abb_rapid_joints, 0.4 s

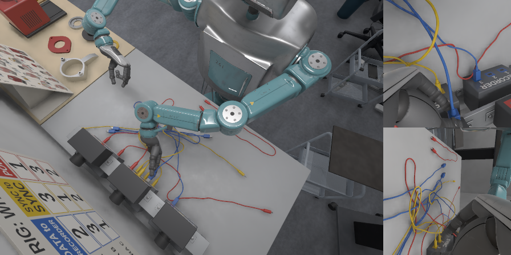R joints 75 89 -65 112 135 -52 -120, 484 -318 173, 65 24 -72, -34 94 0, 14, tips 15 26 125, 15 67 125, 6 44 74. L joints 94 -14 -95 51 35 -97 -81, 660 30 137, 81 58 -4, 9 -6 99, 2, tips 16 -34 125, 17 -58 126, 7 -45 62. Torso joints 195. Base. Camera 659 174 809, -31 -20 -93, -62 78 4
T_ROB_R: MoveAbsJ [75.2,89.0,-64.8,112.2,134.6,-52.5,-119.8], vmax, fine, tool0;
T_ROB_R: g_MoveTo 14.5;
T_ROB_R: Set_thumb [15.1,26.2,124.5];
T_ROB_R: Set_index [15.2,67.4,125.2];
T_ROB_R: Set_middle [6.3,44.1,73.8];
T_ROB_L: MoveAbsJ [93.5,-14.1,-95.0,51.3,35.5,-97.4,-80.8], vmax, fine, tool0;
T_ROB_L: g_MoveTo 2.4;
T_ROB_L: Set_thumb [16.1,-34.3,124.7];
T_ROB_L: Set_index [16.7,-58.1,126.3];
T_ROB_L: Set_middle [6.7,-45.3,62.2];
Set_torso [194.7];
Set_base [0.0,0.0,0.0];

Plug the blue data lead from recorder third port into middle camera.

T_ROB_R: g_MoveTo 14.3;
T_ROB_R: Set_thumb [15.3,26.3,124.6];
T_ROB_R: Set_index [15.1,67.1,125.2];
T_ROB_R: Set_middle [6.2,44.4,73.5];
T_ROB_L: MoveAbsJ [93.5,-12.4,-93.6,53.6,35.7,-96.4,-79.2], vmax, fine, tool0;
T_ROB_L: g_MoveTo 0.0;
T_ROB_L: Set_thumb [17.7,-55.3,117.2];
T_ROB_L: Set_index [19.8,-36.2,118.0];
T_ROB_L: Set_middle [6.7,-45.4,62.4];
Set_base [0.1,0.0,0.0];
